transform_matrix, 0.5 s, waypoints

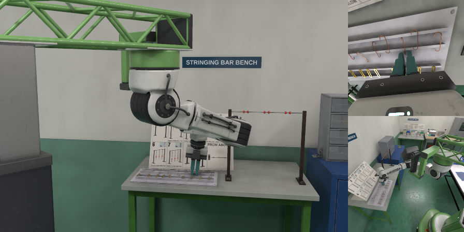R 833 300 849, -2 11 -99, 63 -77 -10, 10. Base. Camera -325 -743 1337, 69 71 -14, 71 -70 0
matrix: 0.779 0.627 -0.020 0.833 0.625 -0.772 0.113 0.300 0.055 -0.101 -0.993 0.849; gripper: 0.010
base: 0.000 0.000 0.000

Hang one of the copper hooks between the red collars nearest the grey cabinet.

matrix: 0.773 0.634 -0.022 0.833 0.632 -0.767 0.113 0.301 0.055 -0.101 -0.993 0.845; gripper: 0.000
